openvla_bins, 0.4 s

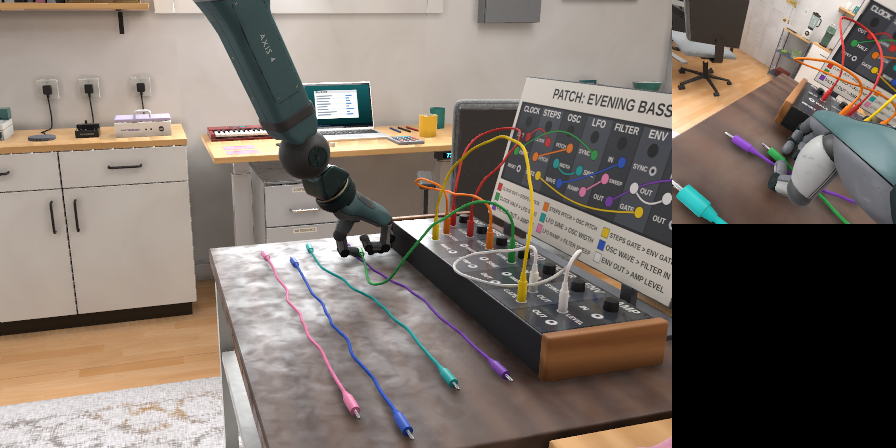R 46 57 1128, -6 86 51, 96 -8 26, 5, tips 17 32 106, 18 62 108, 6 43 74. Camera 1188, -1 -96 -28

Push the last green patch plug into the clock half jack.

136 128 130 128 128 128 14 128 128 128 128 128 128 128 128 128
